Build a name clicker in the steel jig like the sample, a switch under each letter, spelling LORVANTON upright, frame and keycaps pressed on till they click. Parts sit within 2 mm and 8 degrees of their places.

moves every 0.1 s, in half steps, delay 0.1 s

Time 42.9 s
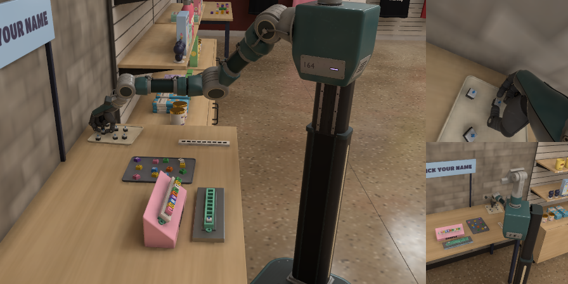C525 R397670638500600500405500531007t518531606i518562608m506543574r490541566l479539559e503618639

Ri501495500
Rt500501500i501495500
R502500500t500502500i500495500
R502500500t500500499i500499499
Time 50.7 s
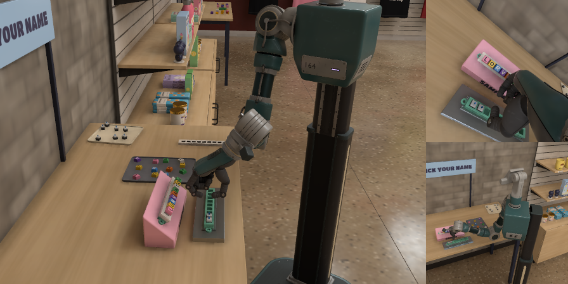C525 R498651496498600496400498502011t518529606i517565608m507544574r490540566l479539559e534638572

R452474620502516500500
R450482622502516500500
R446490621502516500500
R444494619502516500500e482504585
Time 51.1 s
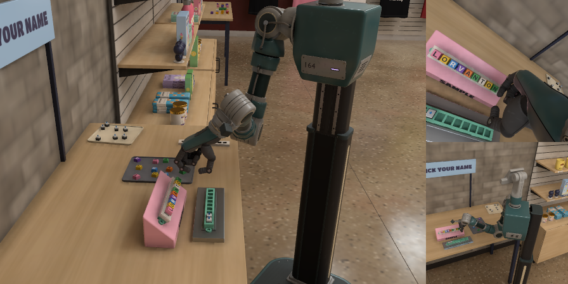C525 R488646519497600497401498513011t518529606i517565608m507544574r490540566l479539559e529641586

R442498619502516498500
R440500617502516498500e510502573
R436502617502518500500e521500565
R436504615502518500500e513496565
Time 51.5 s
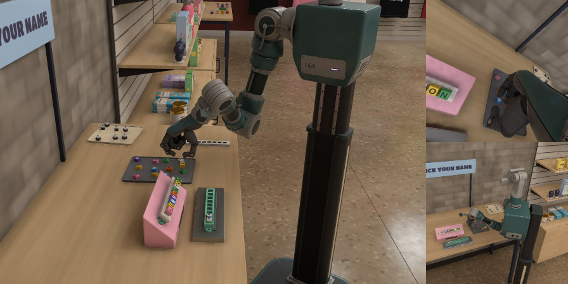C525 R476646543499600498403499524011t518529606i517565608m507544574r490540566l479539559e528641602

R434506615502516500500e501492570
R430508613500516500500e497490566
R428510613502516500500e497488560
R428510611502518500500e495486554
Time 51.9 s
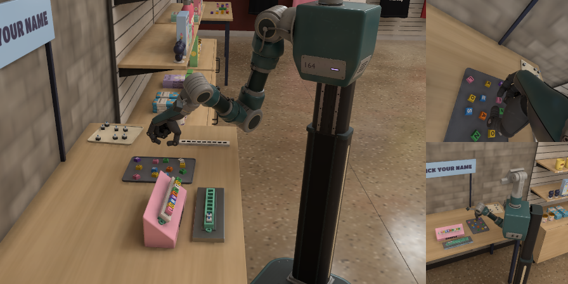C525 R462648566499600498406500535011t518529606i517565608m507544574r490540566l479539559e529640615

R429512609502518502500e494484548
R427514609500518502500e490484542
R423516606500516500500e484484535
R421516606502516500500e479484529
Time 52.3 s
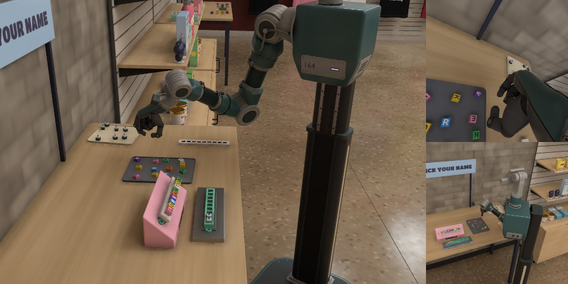C525 R447650588499600499411500546011t518529606i517565608m507544574r490540566l479539559e528637624

R419518602502516500500e473482525
R419520602502516500500e467482520
R417524600502516500500e461480516
R417528596502516502500e455478512
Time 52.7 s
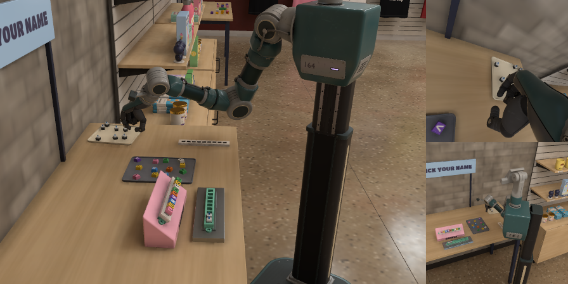C525 R430655609500600500417500555011t518529606i517565608m507544574r490540566l479539559e523633629

R422530586500516502500e454478508
R430530575500514502500
R447532553502510502500
R466532534502506502500
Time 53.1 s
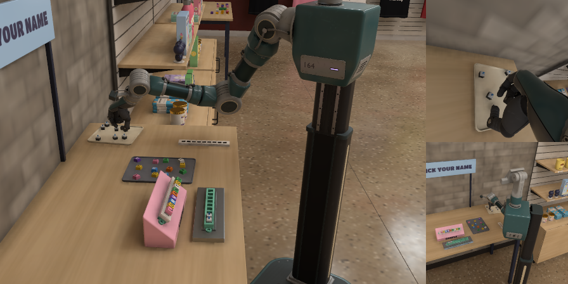C525 R414661626500600499423501563011t518529606i517565608m507544574r490540566l479539559e514629631

R483520515
hold
hold
R504500498
